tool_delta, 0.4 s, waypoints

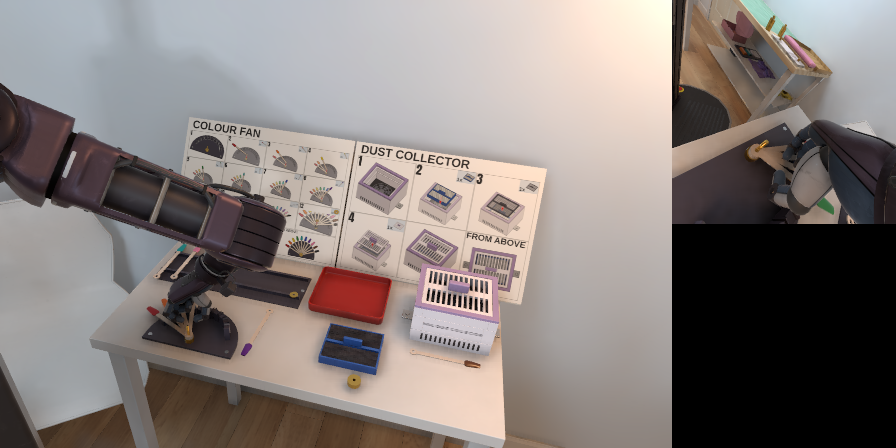R -256 703 707, 1 100 -2, -99 1 -12, 8, tips 15 25 91, 15 54 92, 5 37 58, -8 34 53, -18 32 48. Base. Camera 722, 3 55 84, 100 -5 0

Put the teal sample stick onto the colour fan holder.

R479508482500500505501t500500500i500500500m500500504r500500503l500500502 B500500500
